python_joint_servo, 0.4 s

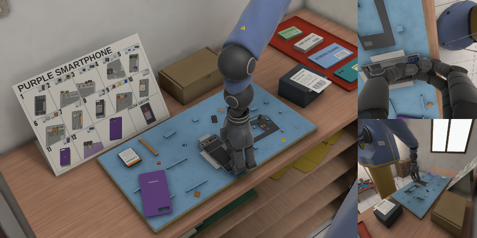R joints 102 17 -121 125 -61 -6 36, 538 -5 33, 0 1 -100, -92 38 0, 0, tips 0 -11 159, 15 11 161, -15 5 158. Torso joints 699. Camera -45 645 1034, 58 -45 -68, -67 -74 -8
arm.servo_j([1.786, 0.298, -2.110, 2.184, -1.062, -0.101, 0.629])
arm.gripper.move(0.000)
arm.move_thumb(0.000, -0.011, 0.159)
arm.move_index(0.015, 0.011, 0.161)
arm.move_middle(-0.015, 0.005, 0.158)
torso.move(0.699)

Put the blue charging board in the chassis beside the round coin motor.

arm.servo_j([1.781, 0.297, -2.111, 2.182, -1.061, -0.106, 0.628])
arm.move_thumb(0.000, -0.007, 0.156)
arm.move_index(0.015, 0.003, 0.157)
